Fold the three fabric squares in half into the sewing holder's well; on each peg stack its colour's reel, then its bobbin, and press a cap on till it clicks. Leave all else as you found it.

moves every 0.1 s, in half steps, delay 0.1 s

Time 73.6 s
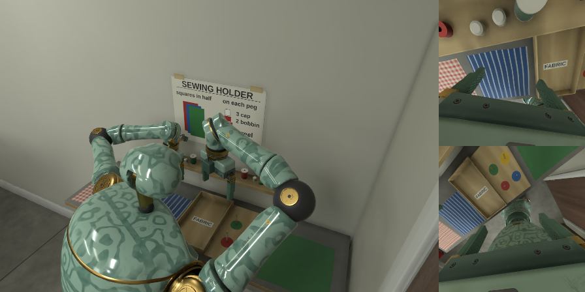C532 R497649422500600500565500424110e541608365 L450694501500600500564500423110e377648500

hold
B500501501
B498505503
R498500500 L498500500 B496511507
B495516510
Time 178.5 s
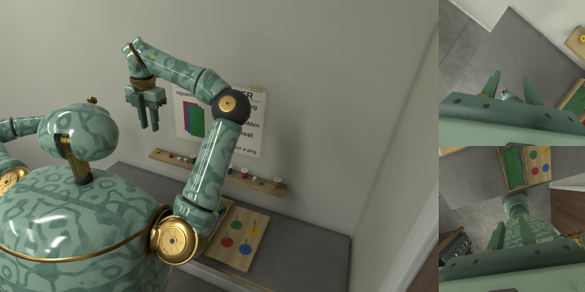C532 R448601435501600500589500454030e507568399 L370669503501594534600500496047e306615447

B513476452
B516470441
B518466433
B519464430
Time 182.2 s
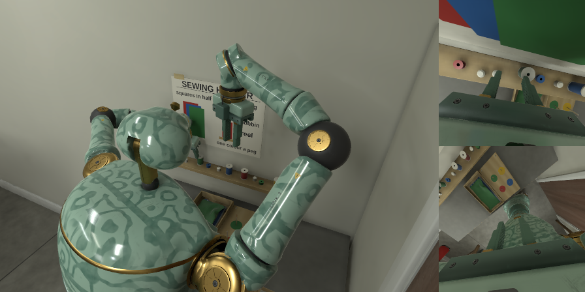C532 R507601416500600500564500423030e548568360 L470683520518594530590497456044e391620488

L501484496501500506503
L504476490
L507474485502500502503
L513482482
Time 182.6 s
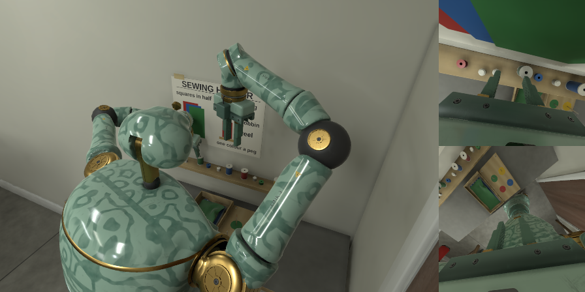C532 R508601417500600500564500423030e548568360 L471680519515594531590500456050e392618488

L519488481
L517494485
L512498490
Le506494501
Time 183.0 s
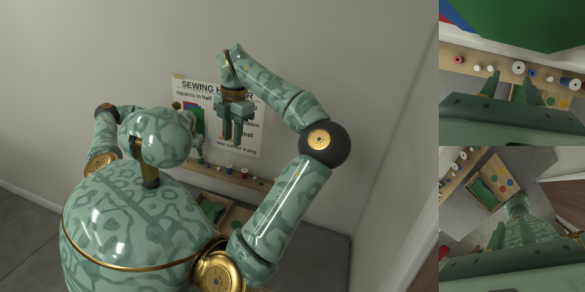C532 R508601417500600500564500423030e548568360 L474678515514594531590501456050e394616489

hold
hold
L500500498
hold
L502502500
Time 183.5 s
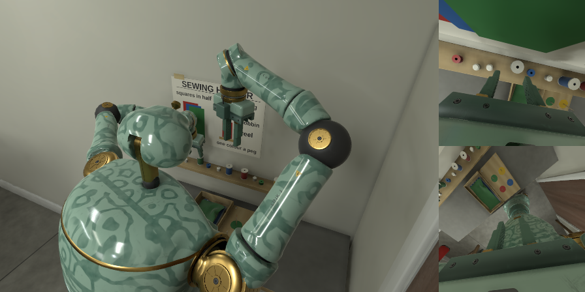C532 R508601417500600500564500423030e548568360 L475678515514594531590501456050e395615489

L504504503
L508508503
L510510504500500500497
L509512506
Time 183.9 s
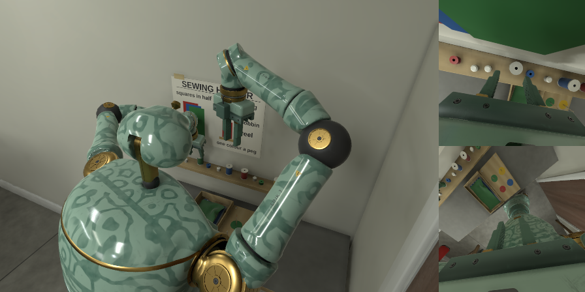C532 R508601417500600500564500423030e548568360 L476679516514594531590501456049e396616489

L509512506
L508510503
L506508503
L504506503
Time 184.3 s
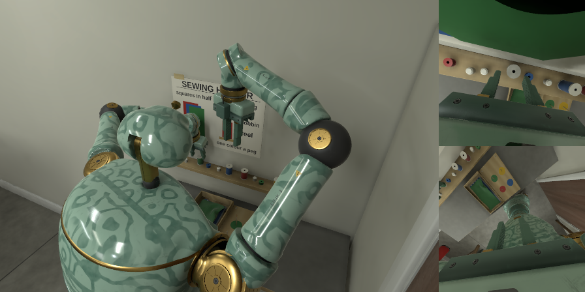C532 R508601417500600500564500423030e548568360 L478682517514594531590501456047e399616490

L504504501
hold
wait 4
L502498498
hold
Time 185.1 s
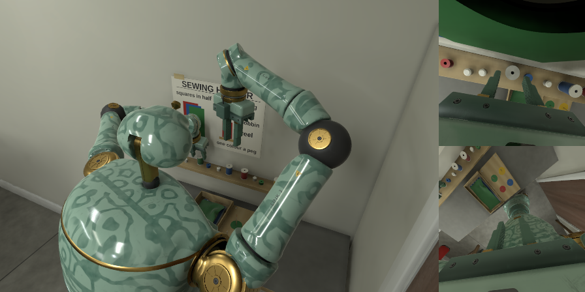C532 R508601417500600500564500423030e548568360 L479683517514594531590500456047e400617490

hold
hold
L500502500
L500506502
L499510504
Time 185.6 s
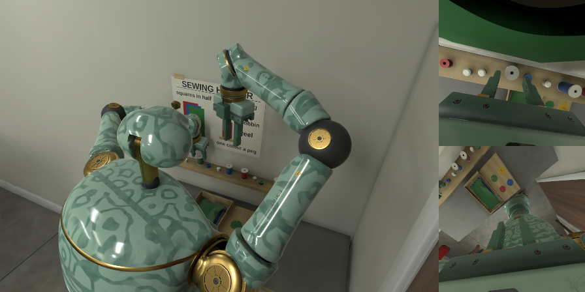C532 R508601417500600500564500423030e548568360 L479683517515594531590500456047e400617490

L501512504
L501514504
L501514504
L502512502
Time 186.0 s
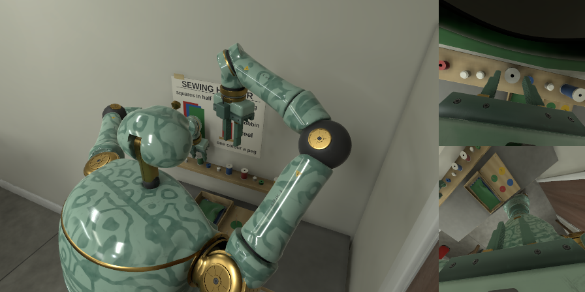C532 R508601417500600500564500423030e548568360 L479686518514594531590500456047e401618491

L502510502
L500508502
L500504500
hold
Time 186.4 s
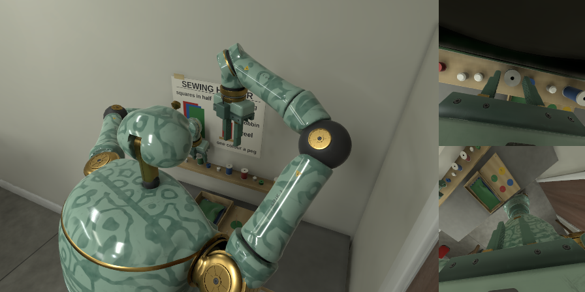C532 R508601417500600500564500423030e548568360 L479688519514594531590500456047e401619491

L500500500
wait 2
L500498498500500500496
hold
L500498500500500500496
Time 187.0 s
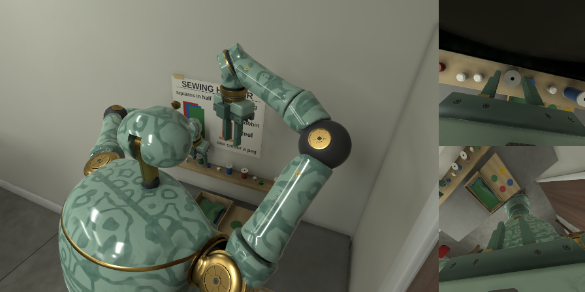C532 R508601417500600500564500423030e548568360 L480688519514594531590500456045e402619491

L500500500500500500496
L500500500500500500496
L498498498500500500496
L498498498500500500496
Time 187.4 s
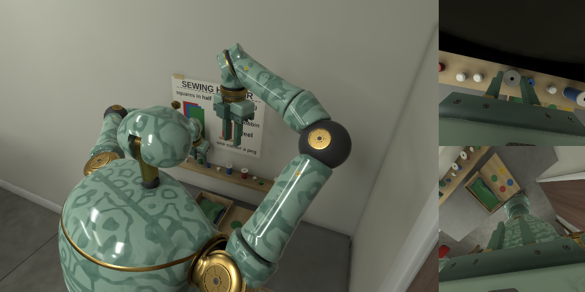C532 R508601417500600500564500423030e548568360 L480688519514594531590500456037e402619491

L500498500500500500496
L500500500500500500496
L500500500500500500496
hold
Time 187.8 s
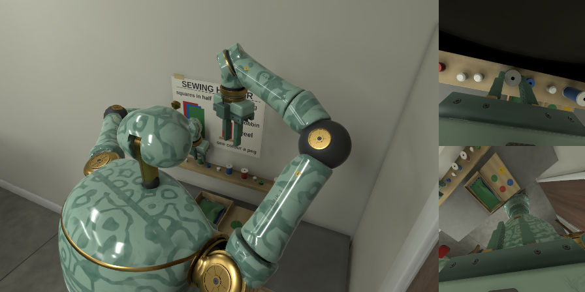C532 R508601417500600500564500423030e548568360 L480688519514594531590500456031e402619491

L498500500500500500496
hold
hold
L500500498
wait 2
L500490498
L499482496
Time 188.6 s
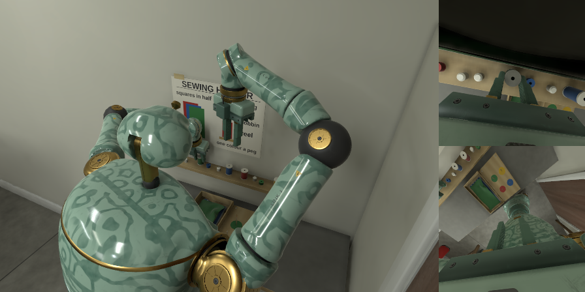C532 R508601417500600500564500423030e548568360 L480688519514594531590500456030e402619491

L497478493
L494482487
L488484465
Re500502500 L483488446e477488492
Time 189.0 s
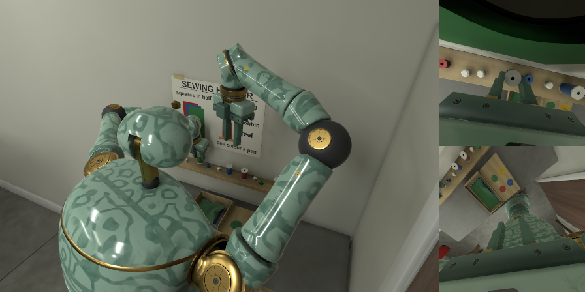C532 R508601417500600500564500423030e548568360 L479684517515594531590500456030e400618490

L488492427e485488493
L500498417500504500500e500490498
L527506413500510500500
L555510414498516500500
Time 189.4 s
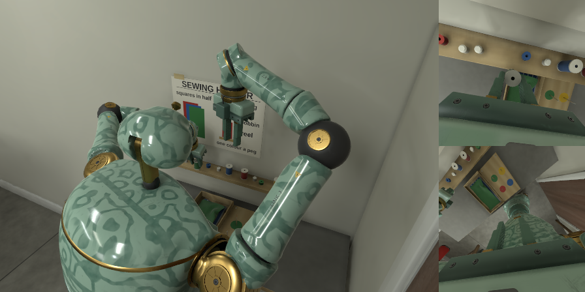C532 R507601417500600500564500423030e548568360 L477683501515594531589500454030e397616489

L568516420498516500500
L571516427500516500500
L574518433500516500500
L575520438498516500500
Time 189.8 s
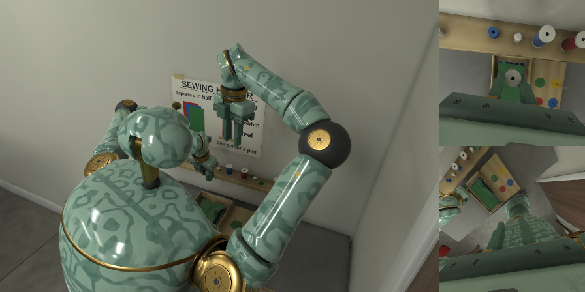C532 R508601417500600500564500423030e548568360 L491687484518594529583501444030e413614492

L577524440498514498500
L577526440500514498500
L573532441500514498500
L566534446500514498500
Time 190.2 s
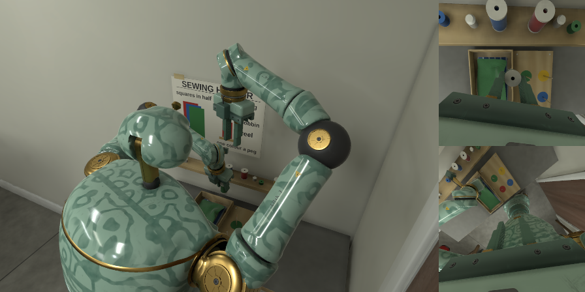C532 R508601417500600500564500423030e548568360 L508692471521594527577501436030e433615490

L548534455500512498500
L532534467500510498500
L522530477
L515524484500504500500
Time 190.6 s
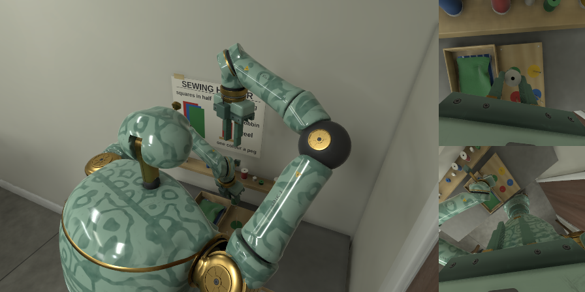C532 R508601417500600500564500423030e548568360 L517700463524594525572501430030e447621487

L510518488500504500500
L508512491
L503506494
hold
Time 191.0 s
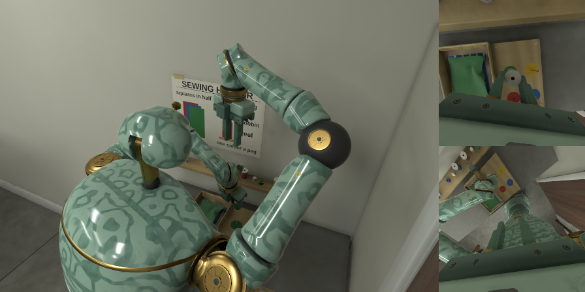C532 R508601417500600500564500423030e548568360 L519704460524594524570500429030e450624485

hold
L500502500e500496500
L500508498e504500499
L498512498500502500500e502506498
L499516496
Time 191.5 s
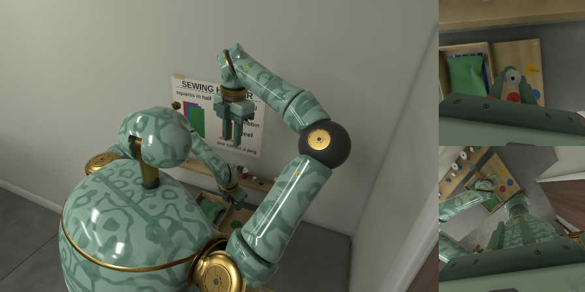C532 R508601417500600500564500423030e548568360 L519705460524594524570500429030e451624485

L499518496
L499520496
L499516496
L501512496
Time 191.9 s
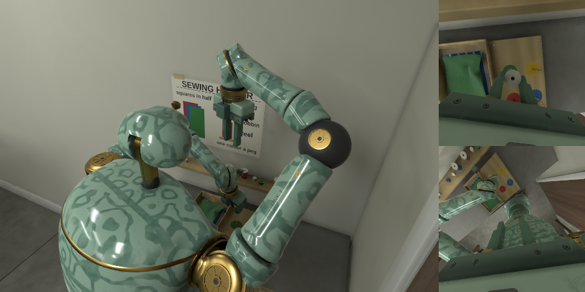C532 R508601417500600500564500423030e548568360 L519709459524594524570500428030e452627485

L500508498
L498506498
hold
hold
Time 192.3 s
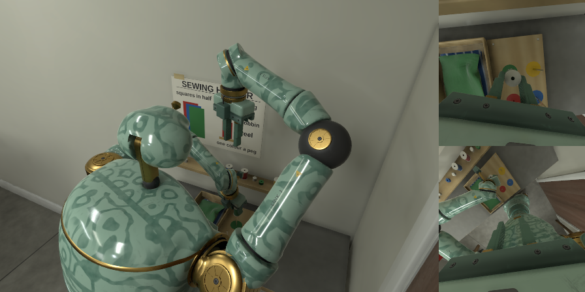C532 R508601417500600500564500423030e548568360 L519711459524594524570500428030e452628484

hold
L500500500
L498502500
L498504500
L498506500
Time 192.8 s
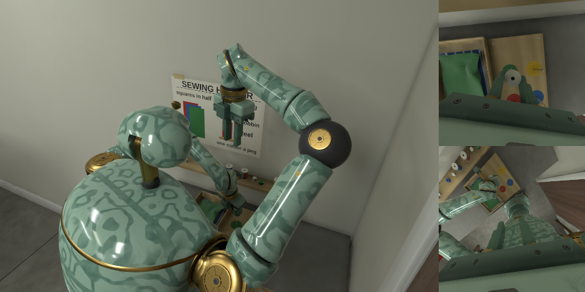C532 R508601417500600500564500423030e548568360 L519711459524594524570500428030e452629484

L500506500
L500506498
L500508498
L498508500
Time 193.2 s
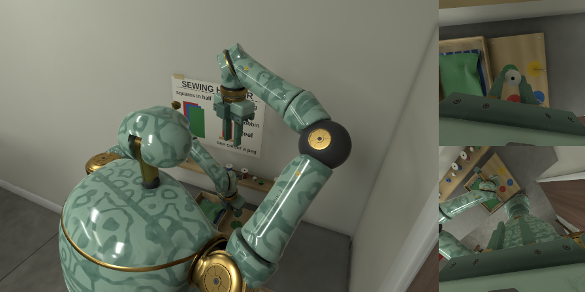C532 R508601417500600500564500423030e548568360 L519713459524594524570500428030e452630484

L498504500
hold
hold
L500504498
L498512498
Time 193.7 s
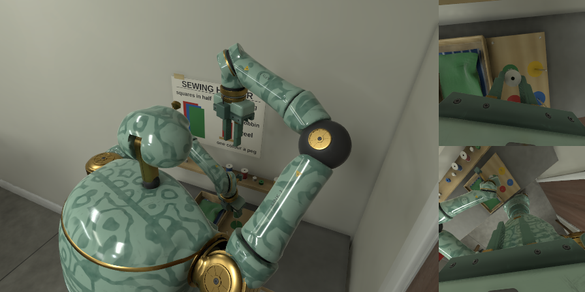C532 R508601417500600500564500423030e548568360 L519714459524594524570500428030e452631484

L498520500
L498526500
L498528500
L498528500
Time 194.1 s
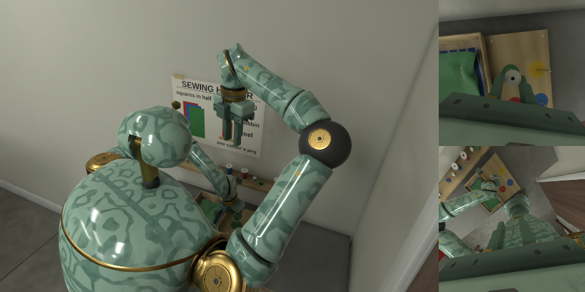C532 R508601417500600500564500423030e548568360 L519719459524594524570500428030e453634484

L498528498
L498528498
L498524500
L498520500
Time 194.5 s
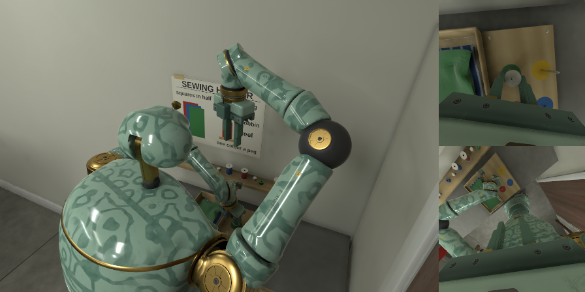C532 R508601417500600500564500423030e548568360 L519725459524594524570500428030e453638483

L498516498
L498512498
hold
hold
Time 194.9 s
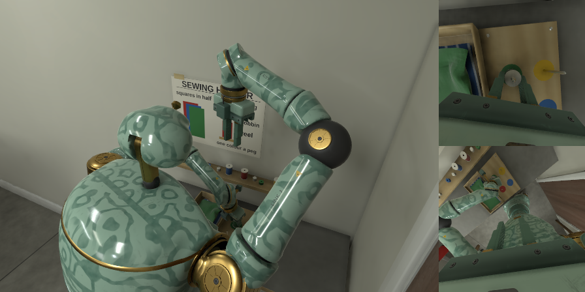C532 R508601417500600500564500423030e548568360 L519728459525594524570500428030e453641482

L498506500
L498508498
hold
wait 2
L498508500500500502517
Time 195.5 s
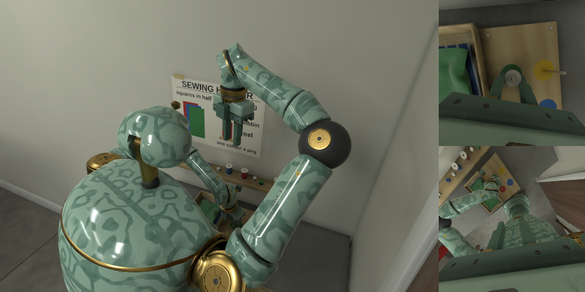C532 R507601417500600500564500423030e548568360 L519728459525594524570500428030e453641482

hold
L500506500
hold
hold
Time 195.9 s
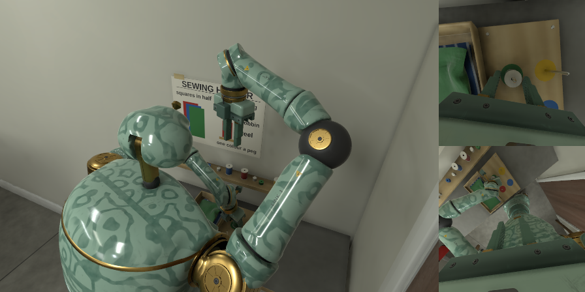C532 R508601417500600500564500423030e548568360 L519729459524594524570501428047e454642482

hold
hold
L500492500
L500482498
L500474498
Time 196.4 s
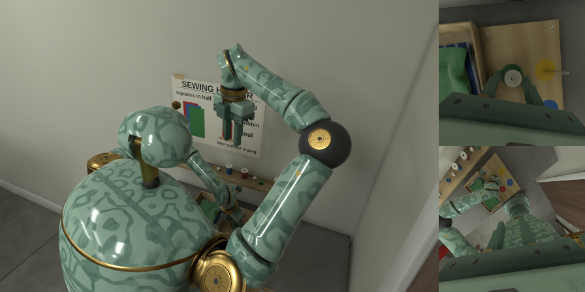C532 R508601417500600500564500423030e548568360 L519729459524594524570501428047e454641482

L500466500
L498456500e499464508
L501442496
L503426496500498500500
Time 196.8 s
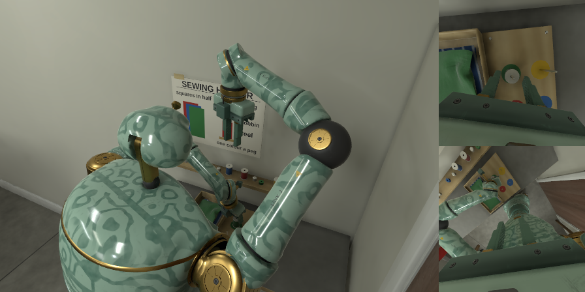C532 R508601417500600500564500423030e548568360 L519721459524594524570500428047e453636483

L507410497500496500500
L521408497500492500500
L538408500500488500500
L552414503500484500500
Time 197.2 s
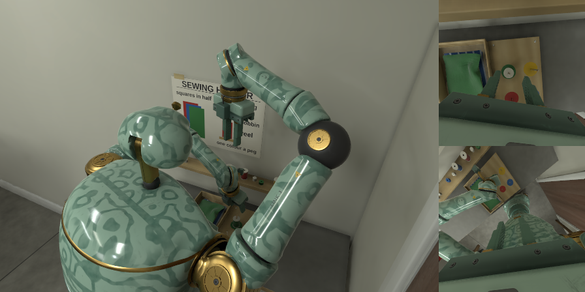C532 R507601417500600500564500423030e548568360 L521704458524594525572500430047e453624484

L558422504500480500500
L566430507500480500500
L573436510500480500500
L582444518500480500500
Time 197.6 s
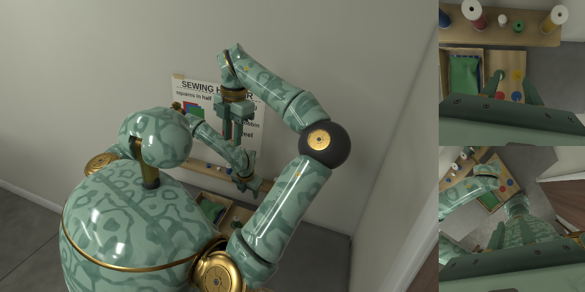C532 R508601417500600500564500423030e548568360 L533687459520594528580500441047e461614478

L585454526500480500500
L575470535500484500500
L562488541500488498500
L546504542502492498500
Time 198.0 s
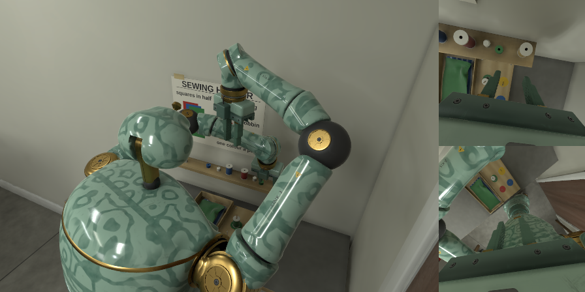C532 R508601417500600500564500423030e548568360 L551677464515594530588501452047e473613467

L532512538502496498500
L521516530
L516516525
L511514518
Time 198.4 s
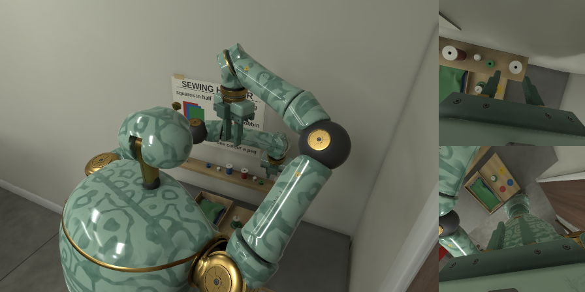C532 R508601417500600500564500423030e548568360 L559679472514594530590500456047e479619462

L508510513500498498500
hold
L500500502502500500500
hold
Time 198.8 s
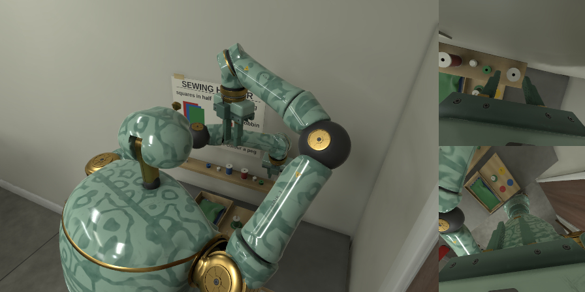C532 R508601417500600500564500423030e548568360 L561681475515594530590500457047e480621460

L500498500
hold
hold
L500504498
L503510496
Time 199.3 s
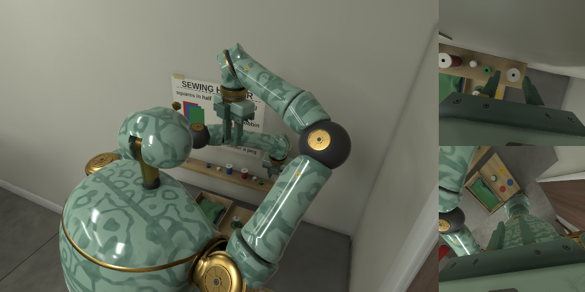C532 R508601417500600500564500423030e548568360 L561681475514594531590500457047e480621460

L505516497
L504520501
L503520505
L501518506
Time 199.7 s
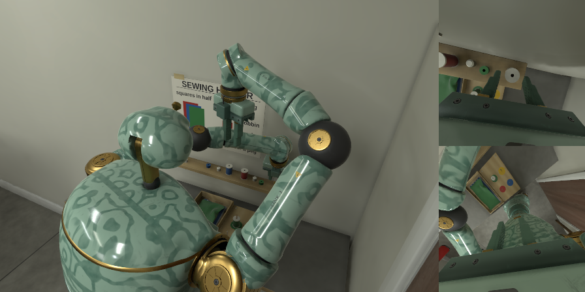C532 R508601417500600500564500423030e548568360 L562684475514594531590501457047e481624459

L501514504
L502510502
L500506500
hold
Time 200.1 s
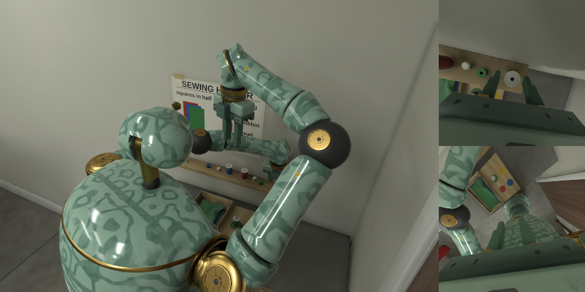C532 R508601417500600500564500423030e548568360 L562688476514594531590500456047e482626458

hold
L500498500
hold
L500498500500500500496
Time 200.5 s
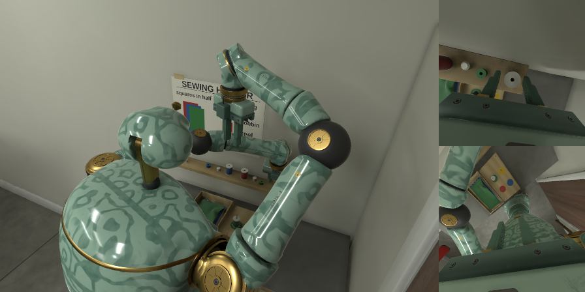C532 R508601417500600500564500423030e548568360 L562688476515594531590500457047e482626458

hold
L498498500500500500496
hold
L500500500500500500496
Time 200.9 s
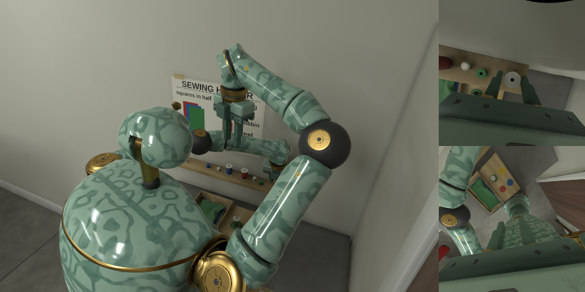C532 R508601417500600500564500423030e548568360 L562688476514594531590500457039e482626458

hold
L500498498500500500496
L498498498
L498498498500500500496
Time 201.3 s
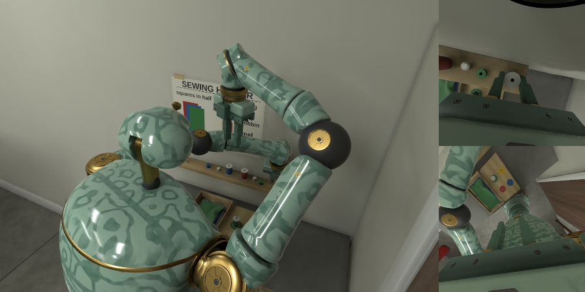C532 R508601417500600500564500423030e548568360 L562688476514594531590501457031e482626458

hold
L500500500500500500496
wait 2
L498490498
L498482498
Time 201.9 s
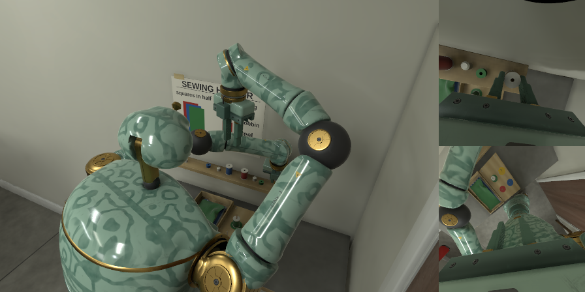C532 R508601417500600500564500423030e548568360 L562688476514594531590501457030e482626458

L495478493
L492480485
L485482467e488470512
L474486451500502500500
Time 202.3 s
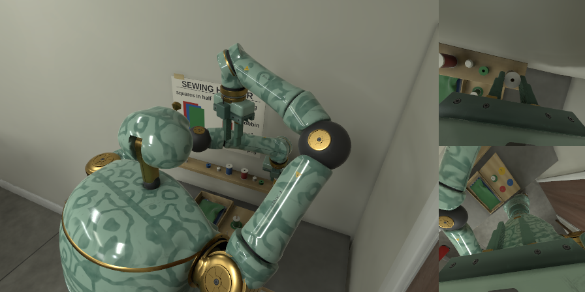C532 R508601417500600500564500423030e548568360 L561684474514594531590500457030e481624459

L456500436498510500500
L445514430498520500500
L439528439500528502500
L441542452500532502500
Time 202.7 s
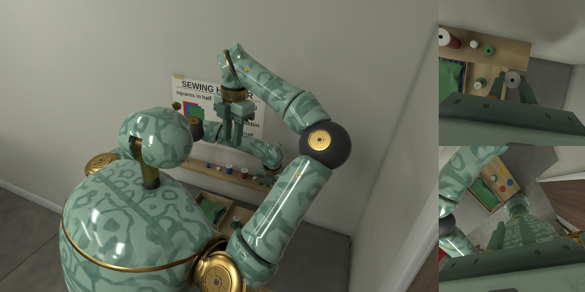C532 R508601417500600500564500423030e548568360 L553684462518594530586500450030e475617466

L447552463498532502500
L454558472498528502500
L465554478500520502500
L476544484500512500500
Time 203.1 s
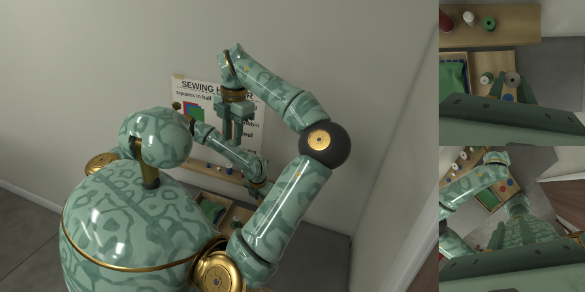C532 R508601417500600500564500423030e548568360 L542694454523594525573500432030e468620473

L486532487500508500500
L491526490500506500500
L495520493500504500500
L495514495
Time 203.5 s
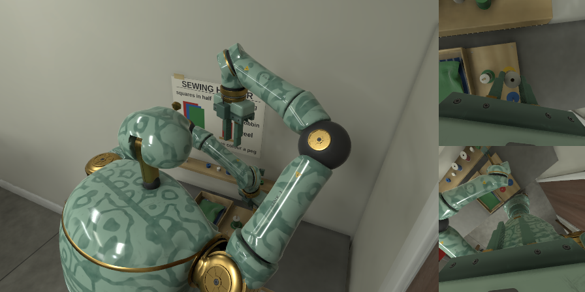C532 R508601417500600500564500423030e548568360 L538702451525594524568500427030e467625475

L496506497
hold
L500500500
hold
hold
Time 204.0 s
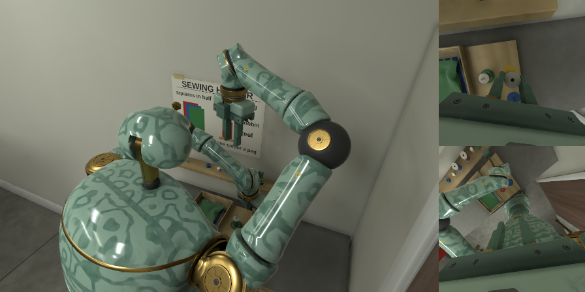C532 R508601417500600500564500423030e548568360 L538705451525594523568500426030e467626475

L500504500
L500510500498500498500
L498518500
L498522500498502498500
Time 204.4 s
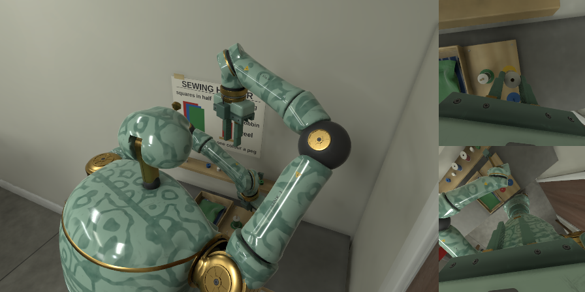C532 R508601417500600500564500423030e548568360 L538706451526594522568499426030e467627475

L498522498
L500516498500500498500
L500510500
L500506500
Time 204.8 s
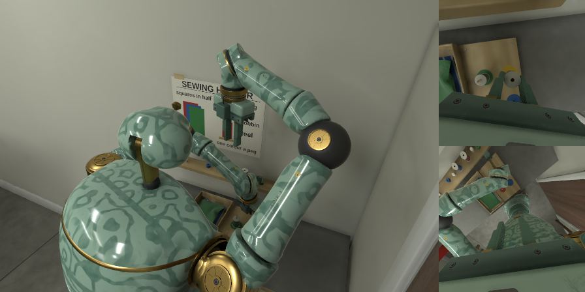C532 R508601417500600500564500423030e548568360 L538710451527594522567498426030e467630475

L498506500
L498506500
L500506500
L500506500
